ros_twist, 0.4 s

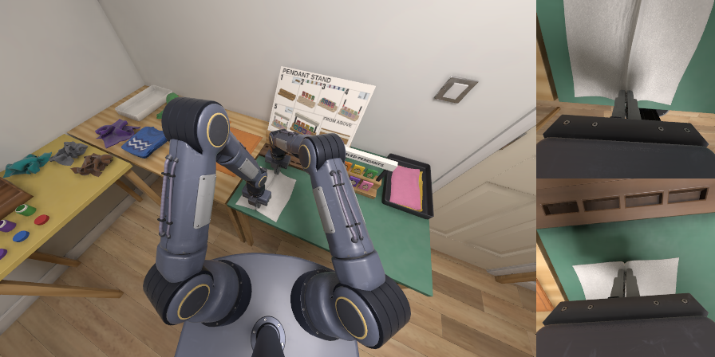R 596 11 33, 0 0 -100, -34 -94 0, 3. L 401 84 35, 0 0 -100, -33 -94 0, 2. Base. Head 5 55. Camera 46 7 758, 57 5 -82, 9 -100 0

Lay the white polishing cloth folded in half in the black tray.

right_twist: {linear: {x: 0.009, y: 0.025, z: 0.102}, angular: {x: 0.00, y: 0.00, z: 0.00}}
right_gripper: {position: 0.005}
left_twist: {linear: {x: 0.008, y: 0.021, z: 0.101}, angular: {x: 0.00, y: 0.00, z: 0.00}}
left_gripper: {position: 0.000}
cmd_vel: {linear: {x: 0.000, y: 0.000}, angular: {z: 0.000}}
head: {pan: 0.00, tilt: 0.00}
